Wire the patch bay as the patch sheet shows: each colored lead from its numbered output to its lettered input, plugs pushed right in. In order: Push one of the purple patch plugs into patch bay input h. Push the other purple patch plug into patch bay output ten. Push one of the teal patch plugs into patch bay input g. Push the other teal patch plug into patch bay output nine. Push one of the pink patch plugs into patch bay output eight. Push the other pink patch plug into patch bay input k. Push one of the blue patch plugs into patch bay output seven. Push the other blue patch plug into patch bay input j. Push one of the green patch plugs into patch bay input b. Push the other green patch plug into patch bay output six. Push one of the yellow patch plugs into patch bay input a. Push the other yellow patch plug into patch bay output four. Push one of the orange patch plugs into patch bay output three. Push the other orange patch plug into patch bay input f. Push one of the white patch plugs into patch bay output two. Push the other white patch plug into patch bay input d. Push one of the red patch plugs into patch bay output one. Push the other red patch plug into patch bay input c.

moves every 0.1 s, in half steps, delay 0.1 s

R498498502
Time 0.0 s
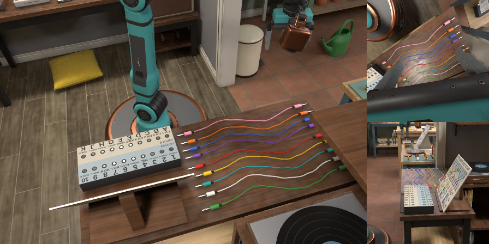C548 R573652469500600500600500495110

E504510
E514535
E526568
E538598
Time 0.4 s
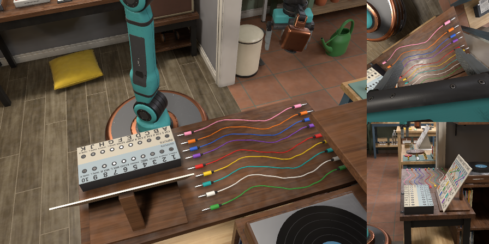C548 R573652469500600500600500495110

E543612
E542608
E532583
hold
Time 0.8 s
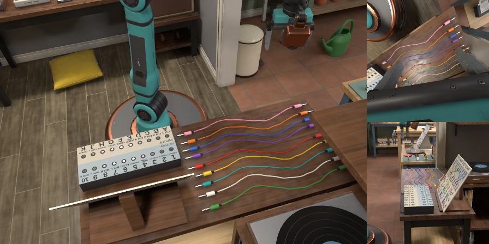C548 R573652469500600500600500495110

hold
hold
hold
hold
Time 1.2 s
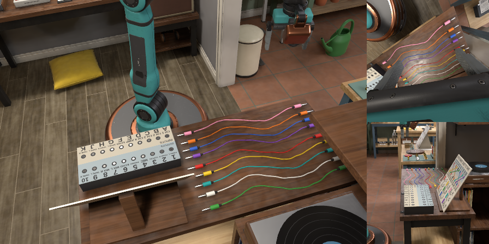C548 R573652469500600500600500495110

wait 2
R469508487504498500460
R439518473508496500460
R406530456514496499460
R392534450516496499460
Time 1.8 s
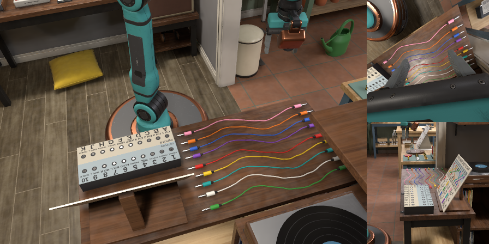C548 R565655465500600505600500497065

R382540444518494499464
R377542441518492500500
R371544438518492500500
R370544438518494502500
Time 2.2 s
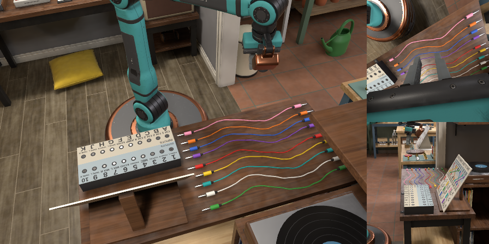C548 R546662455500599515600499501029

R369546438518494502500
R369546437518492502500
R370546438518492502500
R370546437518492503500
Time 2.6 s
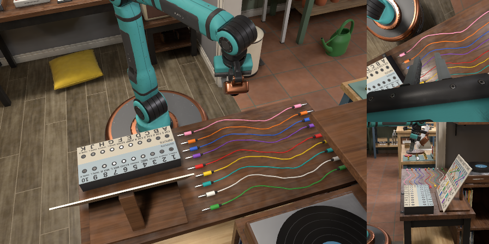C548 R523671444499596527600499505029

R369544437518492503500
R372544438518492503500
R376542441518492503500
R386540444516494503500
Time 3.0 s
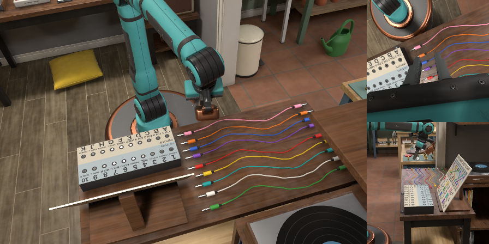C548 R498681431497592540600499509029

R400534452514494503500
R418530459510494503500
R446518476506496505500
hold
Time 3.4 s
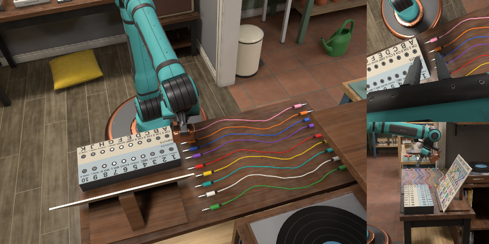C548 R483686424496589546599499512029

hold
hold
R500498500
hold
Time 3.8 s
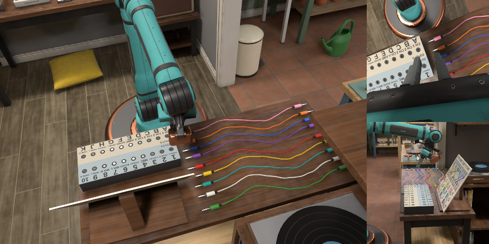C548 R482686423494588546599500512029

hold
R498496502
hold
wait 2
R508508499502478498500
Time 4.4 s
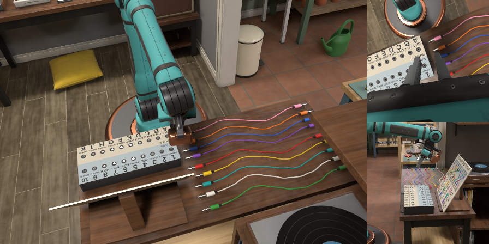C548 R482686423494589546599500512029

R516518498504456500500
R525526496506442501500
R526526496506440501500
R525526496504440501500
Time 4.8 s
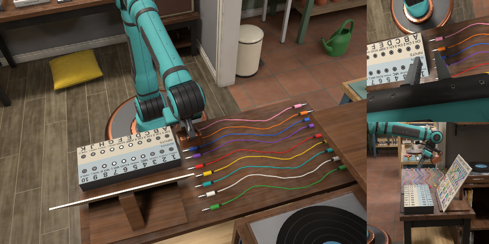C548 R484689423484588546594500533029

R523528493504438502500
R524528495503438502500
R523526495503440502500
R522526496502440504500
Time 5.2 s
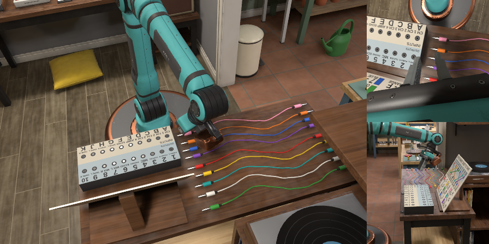C548 R489695421465586537572499570029

R523526495501440504500
R523528494502440503500
R525526494502440503500
R524526494502440504500
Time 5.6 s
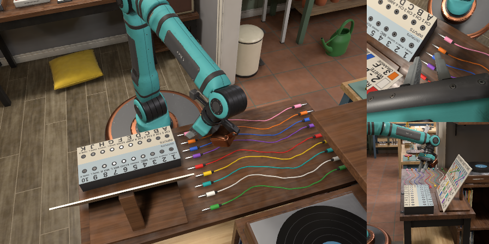C548 R493700420452584525545500589029

R524526495500438504500
R523526493499438504500
R523526494499440504500
R524528496498440504500
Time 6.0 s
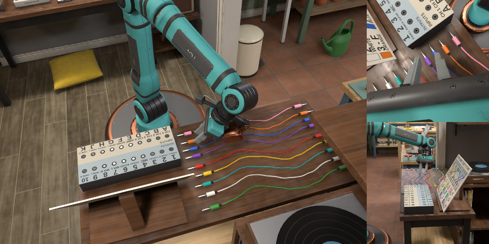C548 R498705419444583505509500600029

R522526496498442504500
R514516497500460502500
hold
hold
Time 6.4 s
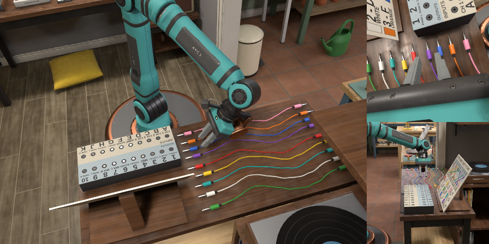C548 R502710418443581485474500597029

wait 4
R497498503
hold
hold
hold
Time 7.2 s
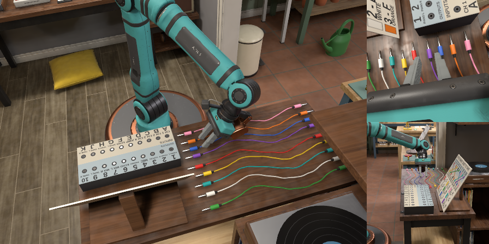C548 R502710417444581484473500596029

R486524498
R474552495
R471572494
R474572495
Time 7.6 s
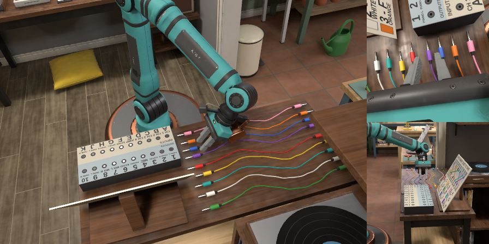C548 R499718416444581485473500596029

R484560498
R492546500
R498526501498500499500
hold
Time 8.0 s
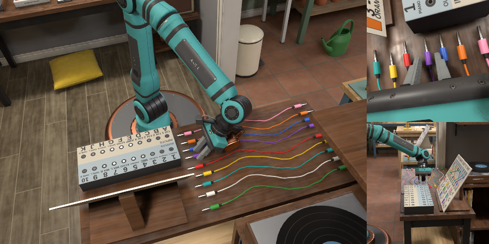C548 R497727416444581484473500596029

hold
hold
R498498501500500500471
hold
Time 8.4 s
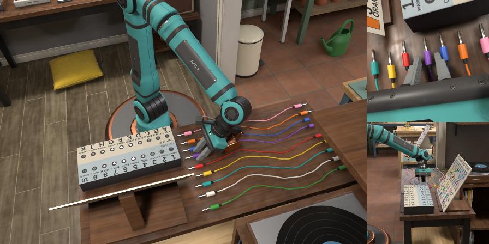C548 R497727416444581484473500596029

hold
hold
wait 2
R499468504501504498500
R497436503502510494500
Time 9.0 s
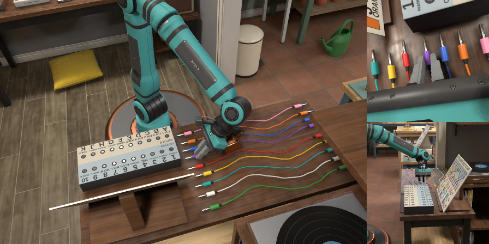C548 R497727416443581484474500596012

R485404502504518487500
R471394501503526480500
R451398501503534470500
R435412500503540462500
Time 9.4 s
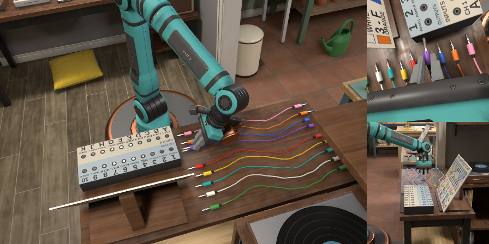C548 R494712416450586492485500599012

R423430501501544456500
R418442501499544454500
R416452501495544454500
R414456501490542455500
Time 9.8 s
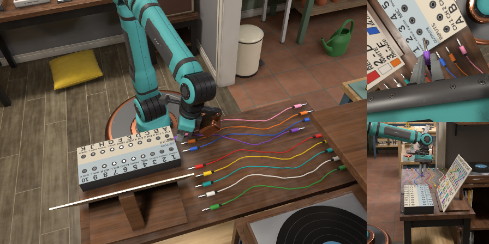C548 R481699416475597503512500599012

R413462501487542457500
R413466503484544458500
R409472502482544459500
R407478503481546460500
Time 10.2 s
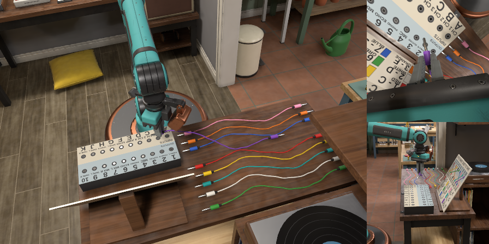C548 R463692416506600497541500591012

R404486502476546462500
R402490501475546466500
R401496502472546468500
R400498503470546470500
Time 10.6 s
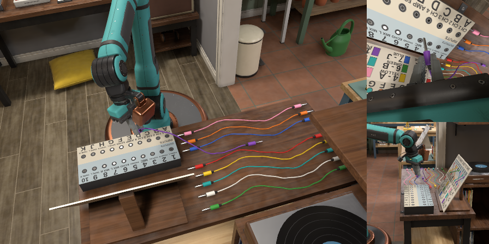C548 R448690416524595481563500578012

R398500501468546472500
R397500502466548475500
R401504502464548477500
R404510501463546480500
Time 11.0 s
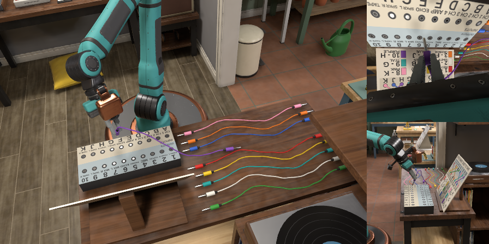C548 R427690416532581451585499553012

R413524502460544482500
R424540502460540485500
R448554503466532489500
R473558503474522494500
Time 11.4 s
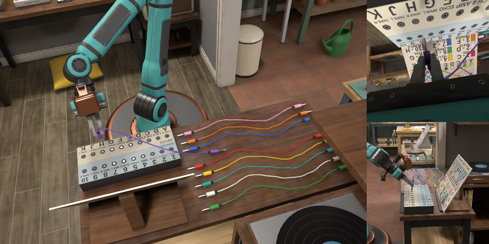C548 R413696416525564427595499531012

R491544501
R499522502494504500500
hold
hold
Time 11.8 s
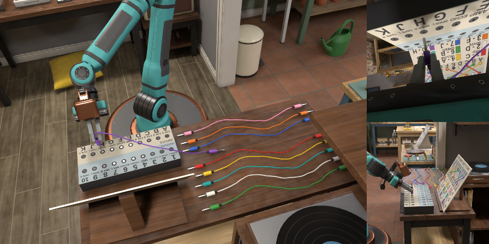C548 R412702416521558422596500527012

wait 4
R502498501
hold
hold
hold
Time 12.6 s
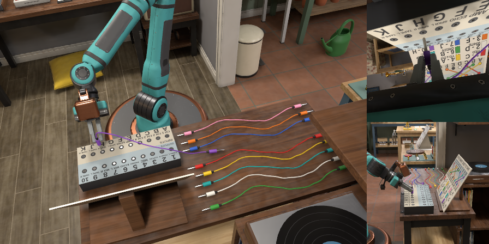C548 R413702416522558422596500527012

R500510500
R501520498
R501526498
R500524500
R499522502
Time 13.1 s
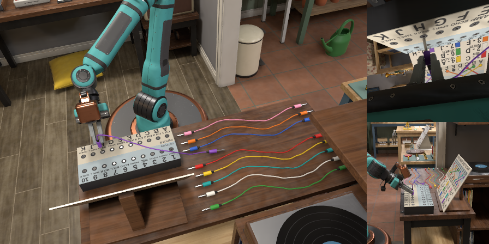C548 R413705415522558422596500527012

R499522502
R499522502
R499524502
R500524500
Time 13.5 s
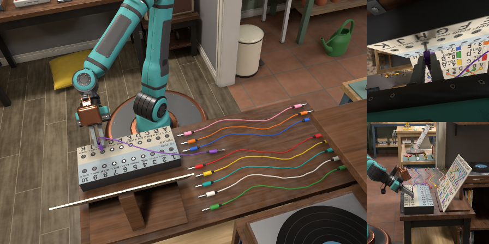C548 R413709415522558422596500527012

R500524500
R500530500
R500528500
R500522500
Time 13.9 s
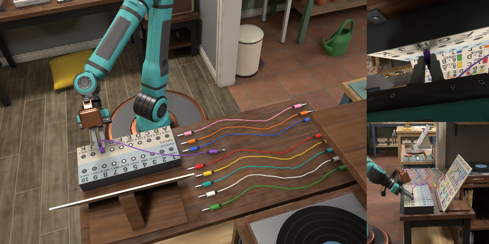C548 R413712415522558421596500527012

hold
hold
hold
R500506500
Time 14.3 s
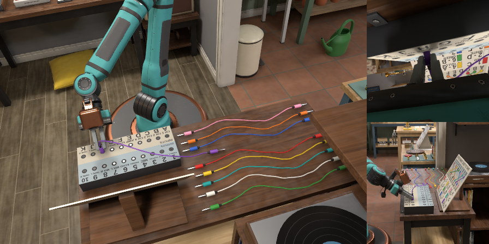C548 R413713416522556420596500527012

R500498500
R500496500
hold
hold
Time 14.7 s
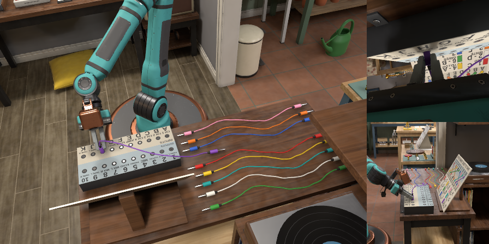C548 R413713415522558422596500527012

R500496500498500499513
hold
hold
R499498502
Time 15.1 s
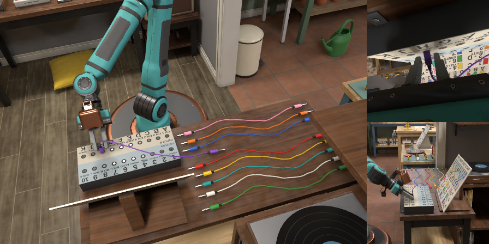C548 R413713415522558422596500527025

hold
hold
R493480525502504501500
R486460550506508502500
R485438577510512503500
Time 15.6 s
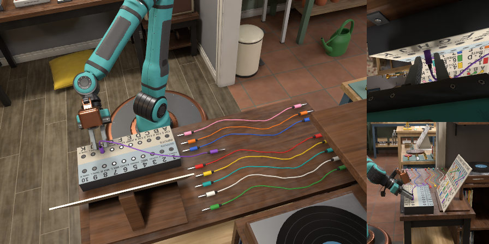C548 R412711417521559422597500526025

R491430582514516502500
R511436564518522502500
R533446538522526503500
R548454516522526504500
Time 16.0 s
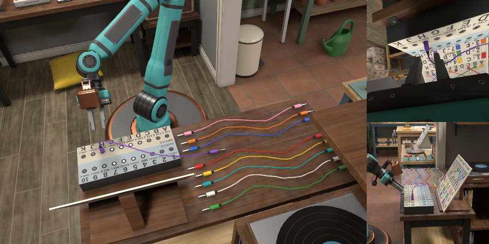C548 R412700430512566426599499515025

R552458507522526503500
R552462501520526502500
R554468497520524499500
R554470492518524498500
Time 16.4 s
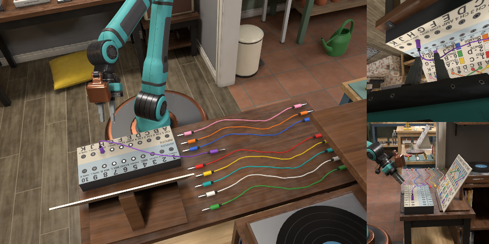C548 R421693431499575434600500499025

R556472492518524497500
R559472490520526497500
R565472491522528496500
R569472490523530495500
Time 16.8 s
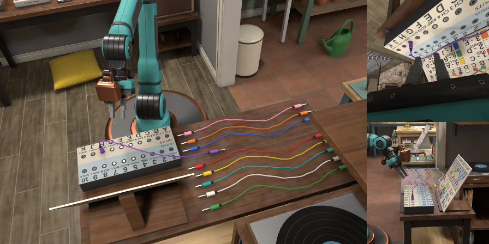C548 R432688430491583445599500483025

R581476488527536491500
R595484485534542488500
R606496484537546483500
R609508484538548481500
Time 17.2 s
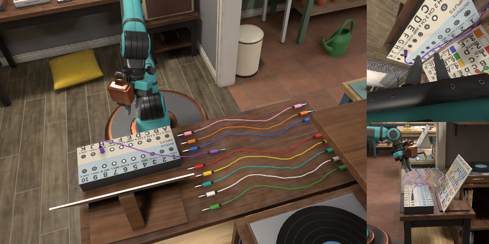C548 R449684427484593466591500458025

R610514486537550476500
R611518485536550475500
R611518486533550470500
R610518487532550469500
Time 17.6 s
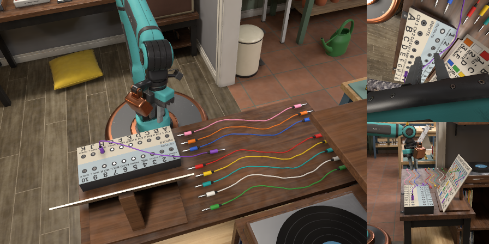C548 R469687424491599490573500432025

R608516487528550466500
R607516487527550465500
R605526488522550462500
R601542488519550460500
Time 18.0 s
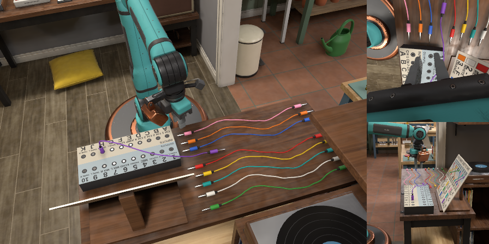C548 R486690422508600504552500415025

R591562489517548461500
R575576490512544464500
R559580492509536469500
R543572494506530475500
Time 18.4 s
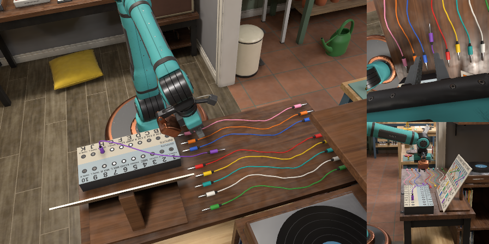C548 R503703420533594508524500403025

R528550496502520482500
hold
hold
R498498500
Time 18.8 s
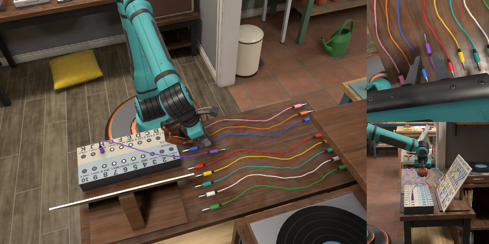C548 R507710419540591506515500401025

hold
hold
hold
R514526504500496500500
R525554506500494500500
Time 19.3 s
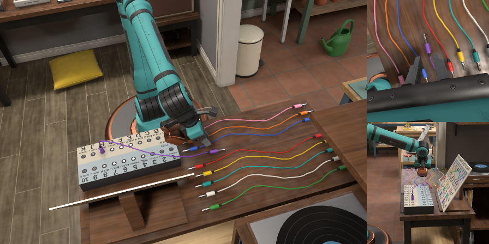C548 R506710419540591506515500401025

R532576505500492500500
R526576504500494500500
R515562505
R507548505
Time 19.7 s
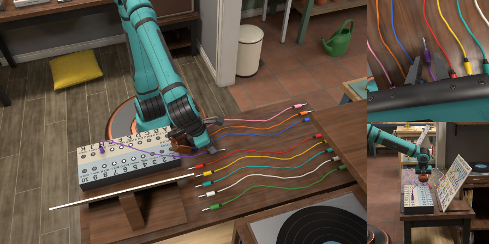C548 R512723419540591508519500402025

R502526502
hold
hold
hold
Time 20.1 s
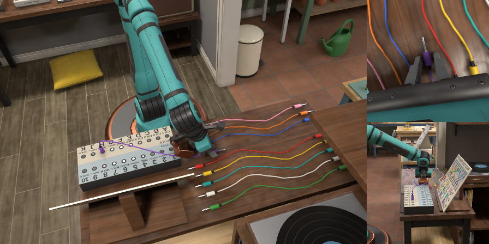C548 R512728420540591508519500402025

R498498502500500500475
hold
hold
hold
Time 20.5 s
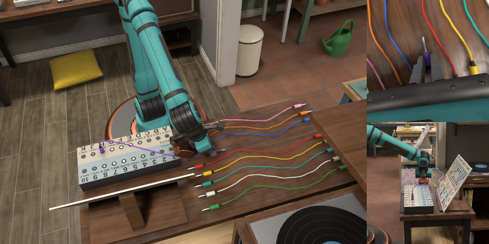C548 R512728420540591508519500402012

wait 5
R498496502
hold
hold
hold
R500468502500494502500
R496434501497490505500
R482400498496480511500
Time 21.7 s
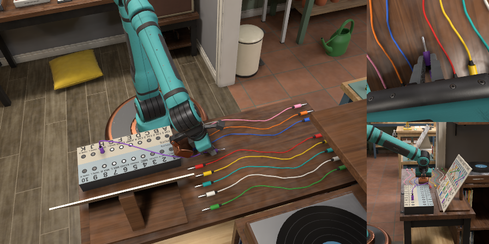C548 R512725420539592509521500402012

R464388496494472519500
R437398488490464530500
R415414482486458538500
R397434479480454542500
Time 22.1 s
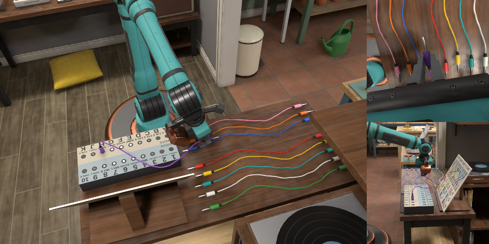C548 R502705418522597509541499409012

R389446478477454542500
R387452477474454540500
R386456477470454540500
R384458475467454538500
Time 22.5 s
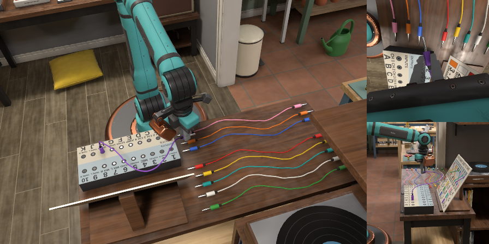C548 R485697414500600499563499422012

R381464476464452535500
R376470474463452531500
R373480475461452528500
R369486474459452522500
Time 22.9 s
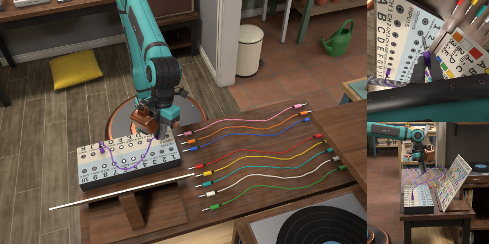C548 R461691408483594472585499447012

R368494474459452521500
R374496476459454517500
R383498476462458514500
R397498478465462510500
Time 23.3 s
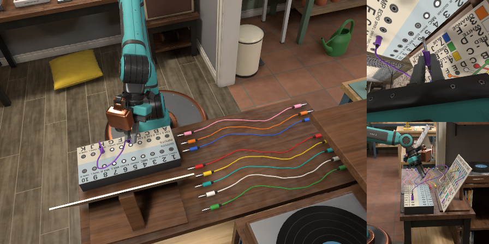C548 R441690404485585449596499471012

R410500481469468506500
R419500484473472506500
R423500486474474504500
R426500486476474503500
